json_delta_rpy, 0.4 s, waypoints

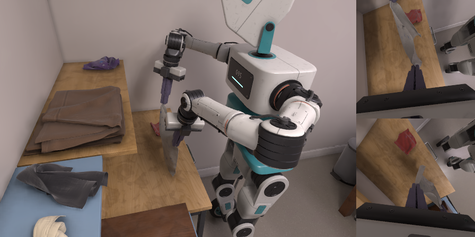R 417 -127 1078, 17 4 -99, -72 69 -10, 2. L 402 75 1001, 12 -37 -92, -99 2 -13, 2. Base. Camera 546 756 1575, -18 -81 -55, -98 20 3

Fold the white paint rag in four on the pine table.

{"right": {"position": {"x": -0.1, "y": 0.5, "z": -7.7}, "rotation": {"roll": -3.9, "pitch": -1.7, "yaw": 12.8}, "grip": 0.00}, "left": {"position": {"x": 2.9, "y": 14.5, "z": 38.4}, "rotation": {"roll": 10.8, "pitch": -3.4, "yaw": 5.0}, "grip": 0.03}, "base": {"forward": 0.0, "left": -0.1, "turn_left": 0.0}}
